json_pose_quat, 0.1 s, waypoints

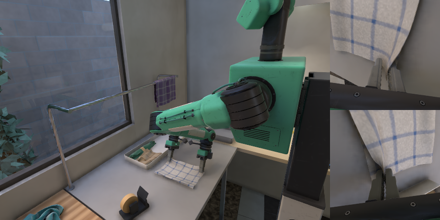R 555 -37 24, -2 47 -88, -4 88 47, 4. L 336 -50 24, -2 40 -91, 4 -91 -40, 12. Base. Camera -40 773 730, 56 -75 -34, -81 -58 -5
{"right": {"position": [0.555, -0.037, 0.024], "rotation": [0.007, 0.023, -0.970, -0.241], "gripper": 0.004}, "left": {"position": [0.336, -0.050, 0.024], "rotation": [0.207, -0.978, -0.020, 0.008], "gripper": 0.012}, "base": [0.000, 0.000, 0.000]}

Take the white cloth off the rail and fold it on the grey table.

{"right": {"position": [0.554, -0.037, 0.024], "rotation": [0.007, 0.020, -0.970, -0.243], "gripper": 0.012}, "left": {"position": [0.337, -0.050, 0.024]}}
